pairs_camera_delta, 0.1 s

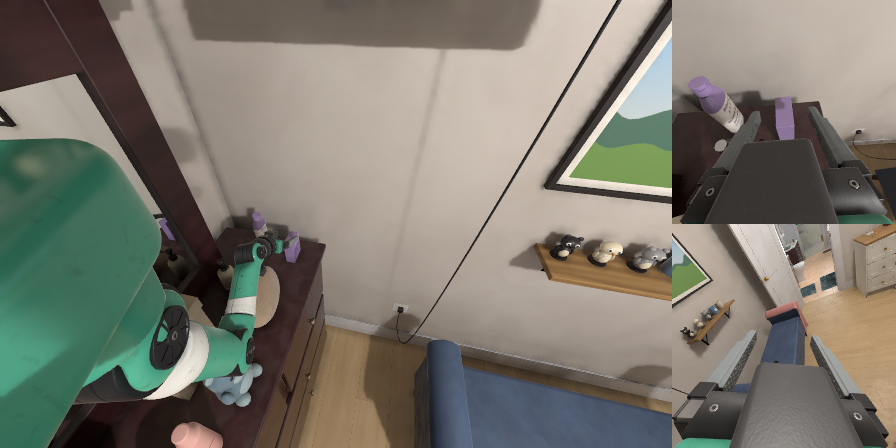R 167 595 183, 96 15 23, -9 96 -26, 80. L -185 46 901, 19 -15 97, 97 15 -17, 71. Base. Head 86 43. Camera 808, 0 -73 -68

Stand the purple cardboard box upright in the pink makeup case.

R: position x=+0 y=+0 z=+0 | L: position x=+5 y=+4 z=+42 rotation rx=-6.5 ry=-1.4 rz=+0.8 | base forward=+0 left=+0 turn_left=+0.0
